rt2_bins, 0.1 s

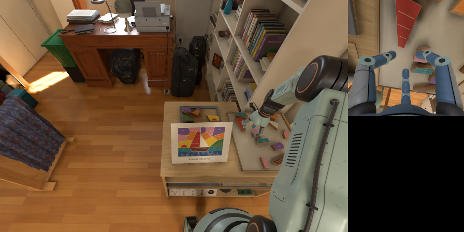R 491 -240 73, 0 2 -100, -29 -96 -2, 50, tips 0 -33 146, 28 17 147, -29 16 147. Base. Camera 43 209 798, 60 -1 -80, -1 -100 0

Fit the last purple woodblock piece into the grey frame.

0 118 109 128 128 128 108 165 128 128 128 128 128 128 128 128 128 128 128 128
